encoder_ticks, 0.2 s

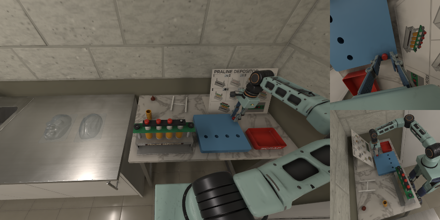R joints 80 74 81 90 -74 82 -83, 472 -328 59, 0 0 -100, 100 0 0, 34. Torso joints 412. Base. Camera -1 132 648, 68 -2 -74, -3 -100 0
2961,2894,2974,3067,1205,2979,1104,34,412,0,0,2048

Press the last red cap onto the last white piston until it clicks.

2962,2895,2972,3068,1204,2975,1105,34,412,0,0,2048
